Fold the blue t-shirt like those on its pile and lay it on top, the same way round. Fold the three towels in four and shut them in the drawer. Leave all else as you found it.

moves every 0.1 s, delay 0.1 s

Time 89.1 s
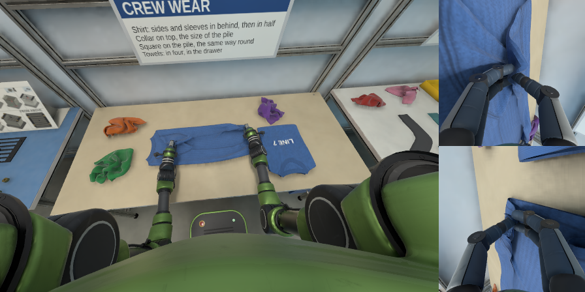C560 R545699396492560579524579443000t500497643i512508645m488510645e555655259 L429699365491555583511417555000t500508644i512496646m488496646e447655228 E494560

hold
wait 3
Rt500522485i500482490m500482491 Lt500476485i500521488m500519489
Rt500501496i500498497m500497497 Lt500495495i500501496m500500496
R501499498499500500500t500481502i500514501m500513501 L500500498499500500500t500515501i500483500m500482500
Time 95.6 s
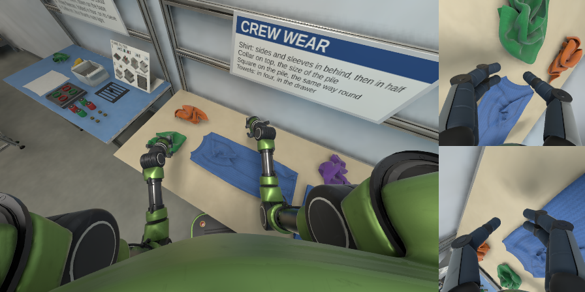C560 R546684385496591542527541413037t500472645i512527647m488526647e554655261 L430684352496591542508458590037t500528645i512473647m488474646e447655228 E494560

hold
hold
hold
hold
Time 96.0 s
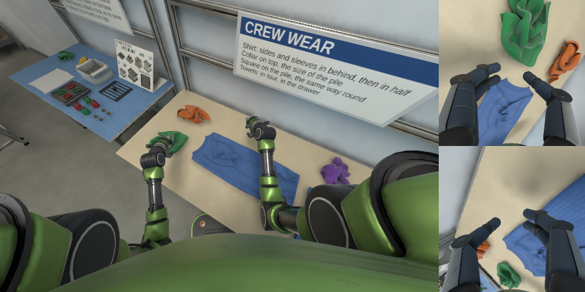C560 R546684385496591542527542413037t500472645i512527647m488526647e555655262 L430684353496590542508458590037t500528645i512473647m488474646e447655229 E494560

R496504503499499500500t500498500i500501500m500502500 L503505501497503501500t500502500i500498500m500498500
R491507505498497499500t500497500i500503500m500503500 L506510500495506503500t500503500i500497500m500497500
R487510507497496499500m500503500 L509513500493509504500m500497500
R485511508496495498500 L510515500492511505500
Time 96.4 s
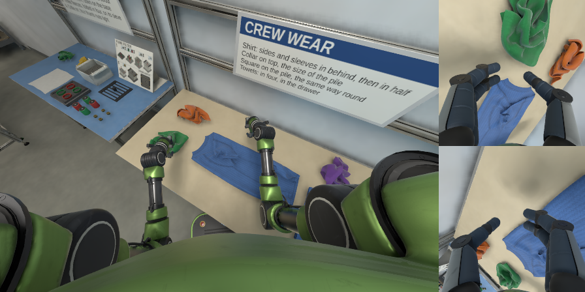C560 R545685386495591541528541413040t500471645i512528647m488528647e554655262 L431685353495591540511460591040t500529645i512472647m488472646e446655230 E494560

R484513509495494498500 L512516500491513505500
R483513510495494498500 L513517500491514505500
R481514510495494498500 L514517500490515505500
R480514510495493498500 L515517500490517505500
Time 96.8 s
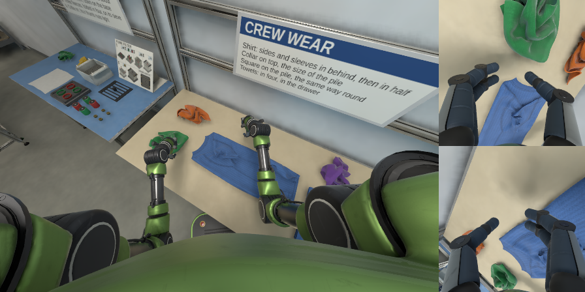C560 R540689389495593536534535413043t500469645i512530647m488529647e554654268 L435691353495595532525470592043t500531645i512470647m488471646e446656234 E494560

R478514510494493498500 L517517500490518505500
R477514510494493498500 L517516500490519505500
R476514509494492498500 L518516499490521505500
R475514509494492498500 L519515500491522505500
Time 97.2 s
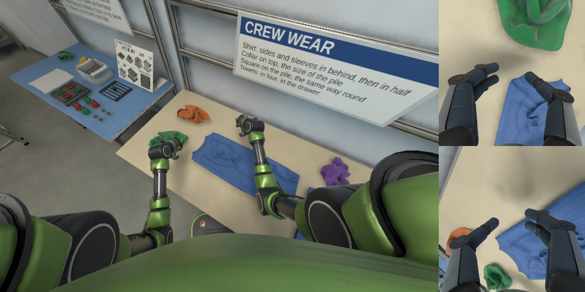C560 R533694393495595529542529414043t500469645i512530647m488529647e552652275 L440697353494597522545483588043t500531645i512470647m488470646e445656240 E494560

R475513508494492498500 L520514499491523504500
R475512507494491498500 L520512500492523504500
R474511506494491498500 L520511499492524503500
R474510506494491498500 L521510499493525503500
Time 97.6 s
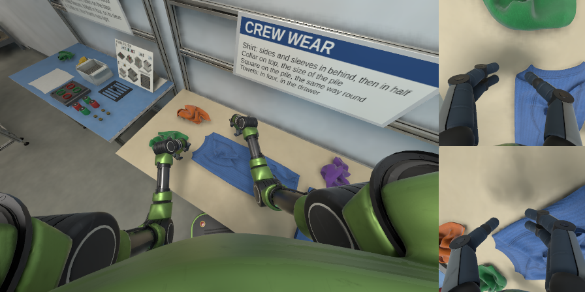C560 R525699395495597522550521416043t500469645i512530647m488529647e550650283 L446702353493599513566495575043t500531645i512470647m488470646e444655246 E494560

R473510505494491498500 L521509499493525502500
R474509504495492498500 L521508499494525502500
R474508502495492498500 L521506499494525501500
R475507501495492498500 L521505499495525500500
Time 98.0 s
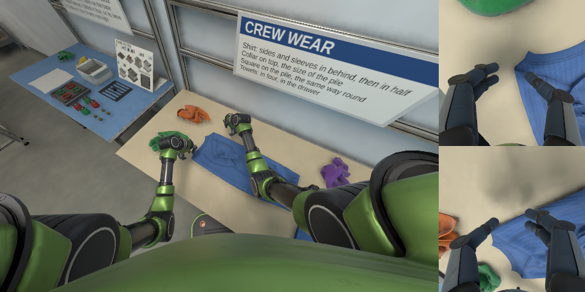C560 R516703397496599515559514421043t500469645i512530647m488529647e547647290 L453705352493599507585503553043t500531645i512470647m488470646e445655253 E494560

R475506500495492498500 L521503499496524499500
R476505500495492498500 L521503499496523498500
R478504499495492498500 L520502499496522498500
R479503498495493498500 L519501498497521498500
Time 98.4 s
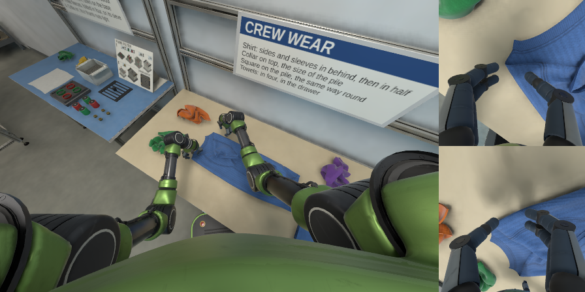C560 R509705398497600509566509425043t500469645i512530647m488529647e543643296 L459707352494600504595505531043t500531645i512470647m488470646e445654259 E494560

R480503498496493498500 L518500498497520498500
R481502497496494499500 L517499498498519497500
R483501497496494499500 L516499498498517497500
R485500497497495499500 L515498498498515497500
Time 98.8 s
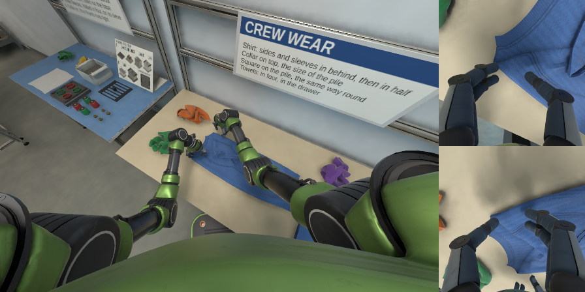C560 R501707397499600503572503431043t500469645i512530647m488529647e539640301 L466708352497600501600503504043t500531645i512470647m488470646e446652264 E494560

L511499498499510498500
R495500498
hold
hold
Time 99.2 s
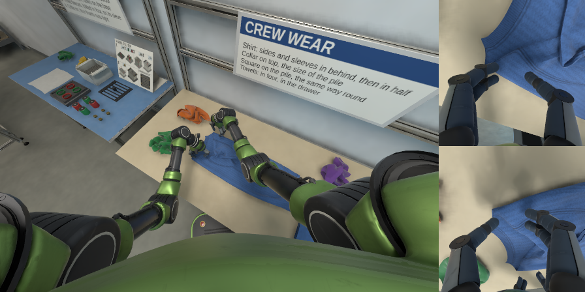C560 R497707397500600500575500434043t500469645i512530647m488529647e537638303 L470707352500600500600500491043t500531645i512470647m488470646e447652266 E494560

hold
hold
R499502499 L498502499500501500500
R498505498 L496505500500502500500
R497508497499499500500 L494508501500503500500
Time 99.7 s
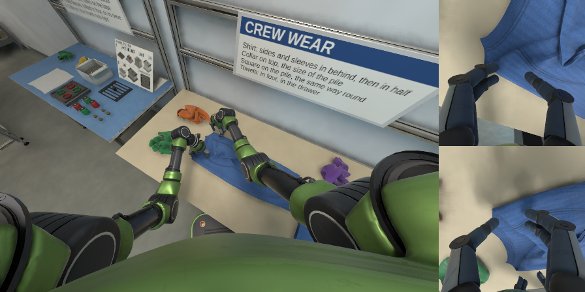C560 R497708397500600500575500434043t500469645i512530647m488529647e537638304 L470708352500600500599500490043t500531645i512470647m488470646e447652267 E494560

R497509497 L493509501500503500500
R497511497 L492511501500503500500
R497512497 L493511501500503500500
R498512498 L495512501
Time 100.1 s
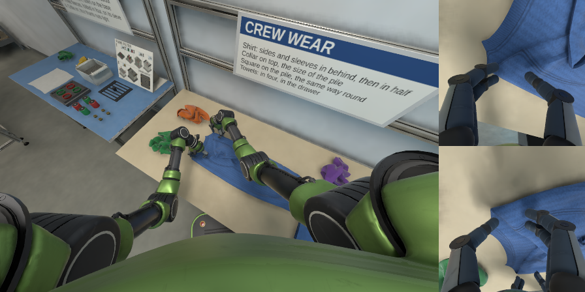C560 R496712396500600499576500435043t500469645i512530647m488529647e537637304 L468711352500600500599500486043t500531645i512470647m488470646e446651268 E494560

R499512499 L497512500
R500511499 L499512500500501500500
R500509499 L500510499
L500507499
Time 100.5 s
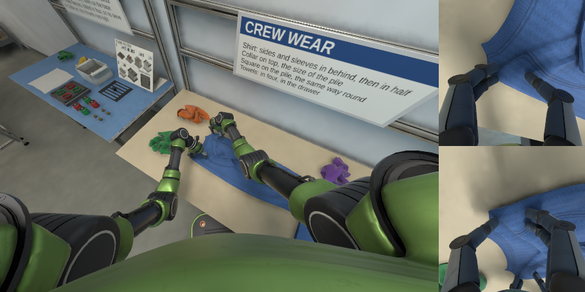C560 R495716396500600499576500435043t500469645i512530647m488529647e536636306 L467715353500600500599500485043t500531645i512470647m488470646e446651269 E494560

R501503499
hold
hold
R500499498
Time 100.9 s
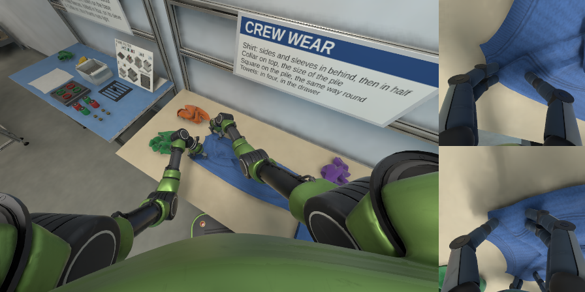C560 R495717396500600499576500435043t500469645i512530647m488529647e536635306 L467717352500600500599500484043t500531645i512470647m488471646e446651269 E494560

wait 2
L501500499
R501501499 L501501499
R501502499 L501502499
R501503499 L500503499
R500503499 L500503499
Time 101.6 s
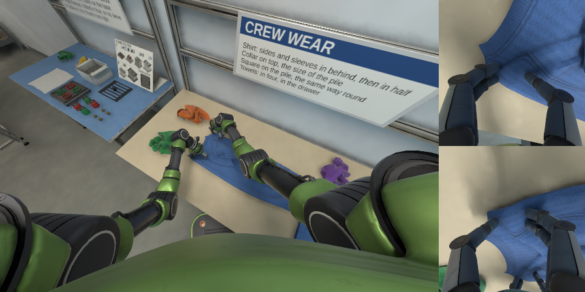C560 R496718396500600499576500435043t500469645i512530647m488529647e536635306 L467717352500600500599500484043t500531645i512470647m488471646e446651269 E494560

R500503499 L500503499
R500503499 L500503499
Rm500501500
hold
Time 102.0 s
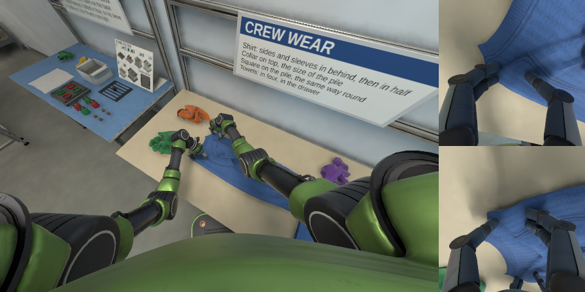C560 R495718396500600499576500435043t500469645i512530646m488529647e535634307 L467718353500600500599500484043t500531645i512470647m488471646e446651270 E494560

Lm500499501
L500502499
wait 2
Rt500505500i500495500m500496500 Lt500495500i500505500m500504500
R501503498
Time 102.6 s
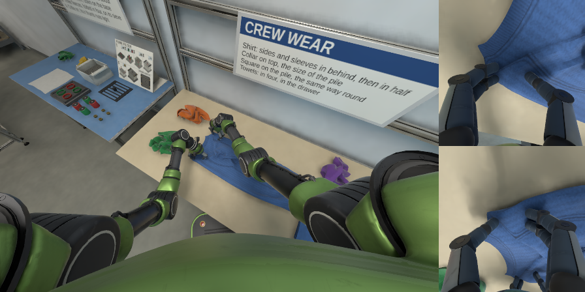C560 R495718396500600499576499435043t500469645i512530646m488530646e535634308 L467718353500600500599500484043t500531645i512470647m488471646e446651270 E494560

Rt500505500m500495500 Lt500495500i500505500m500505500
Rt500505500i500495500m500496500 L500503499t500495500i500505500m500504500
R500502499t500505500m500496500 Lt500495500i500505500m500504500
Rt500505500i500496500m500496500 L500502499t500495500i500505500m500504500
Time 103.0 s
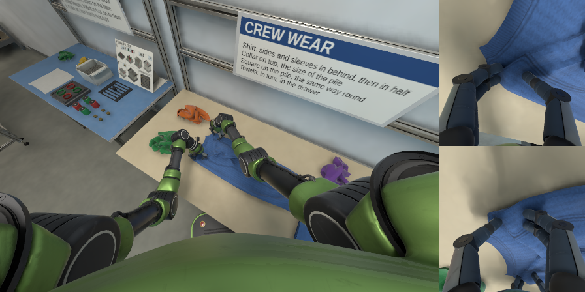C560 R495719396500600499576499435032t500476645i512526646m488525646e535634308 L467718353500600500599500484033t500526645i512477647m488475646e446651270 E494560

Rt500505500i500496500m500496500 Lt500495500i500505500
Rt500505500m500496500 Lt500495500i500505500m500504501
Rt500505500i500496501m500496501 Lt500495500i500505500m500504501
Rt500505500m500496501 L500503498t500495500i500505500
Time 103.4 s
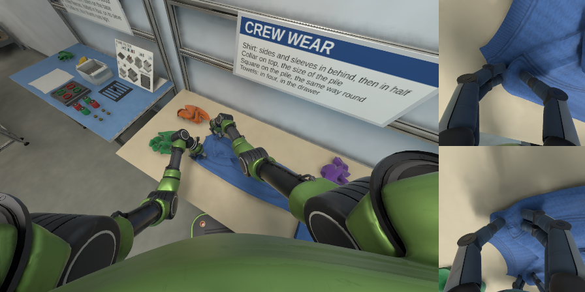C560 R495719396500600499576499435024t500481646i512523646m488522646e535634308 L467718353500600500599500484024t500521646i512482647m488478646e446651270 E494560

Rt500505500i500496500m500496500 Lt500494500i500505500m500505500
R500503498t500505500i500495500m500495500 Lt500494500i500506500m500505500
Rt500505500i500495500m500495500 Lt500494499i500506499m500505500
Rt500506500i500495500m500495500 L499503499t500499499i500506499m500504500
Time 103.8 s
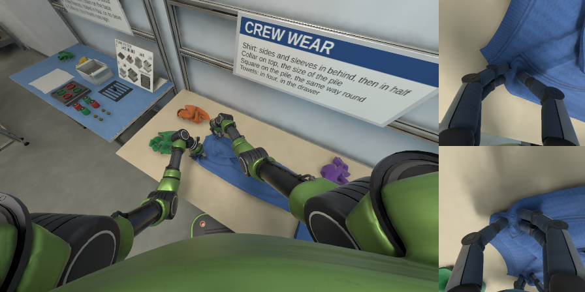C560 R495718396500600499576499435015t500486646i512520646m488518647e535634308 L467718353500600500599500484014t500517646i512488647m488483646e446651271 E494560

Rt500506500i500495500m500495500 Li500506499m500504500
Rt500506500i500495500m500495500 L499502499i500505500m500504501
R501502499t500507499i500495500m500495500 Li500505500m500504501
Rt500508499i500499500m500494500 L500503498t500500501i500505500m500504500
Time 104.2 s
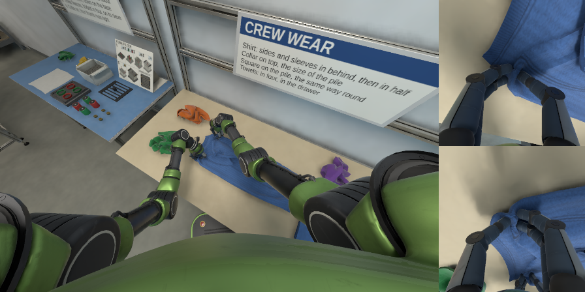C560 R495718397500600499576500435008t500491647i512517647m488514647e535634308 L467718353500600500599500484010t500517645i512493647m488488646e446651271 E494560

Rt500502499m500494500 L500503498i500506500m500505500
Rm500493499 Li500506499m500505500
Rt500510495i500492498m500493497 Lt500500499i500505499
Rt500524487i500482493m500484492 Lm500505500
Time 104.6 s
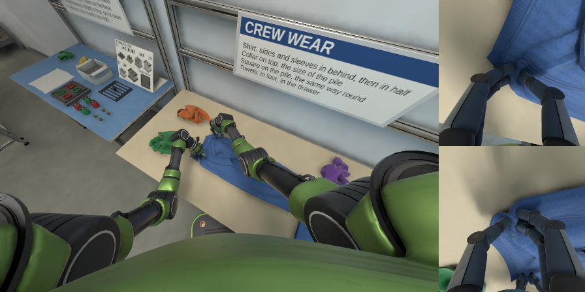C560 R495718396500600499576500435005t500492647i512517647m488512648e535634308 L467718353500600500599500484006t500518646i512497647m488492647e446651271 E494560

Rt500533478i500474488m500475487 Lm500505500
Rt500533476i500473487m500473485 L500502498m500505500
Lt500500501m500505500
Rt500530478i500476488 Lt500493498i500506497m500504498
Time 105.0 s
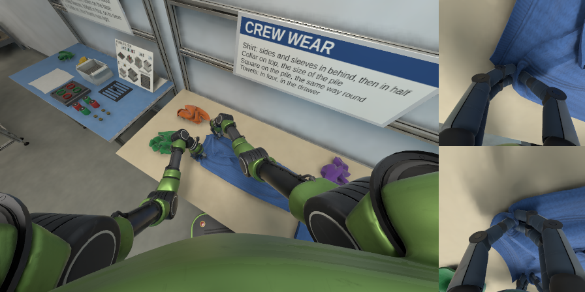C560 R495719396500600499576500435000t500498644i512512645m488511646e535634308 L467718353500600500599500484005t500519645i512498647m488496647e446651270 E494560

Rm500474486 L501503498t500480491i500516491m500514492
Lt500468483i500525485m500522486
R500502498 Lt500467481i500527483m500524485
hold
R501503499
R501503499
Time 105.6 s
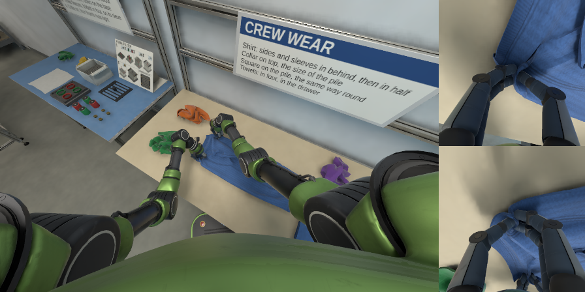C560 R495719396500600499576500435000t500498644i512512645m488510646e535634308 L467719353500600500599500484001t500517644i512500646m488498645e446651270 E494560

L500503499
hold
R501502499
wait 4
R500503499
hold
hold
R501502498
hold
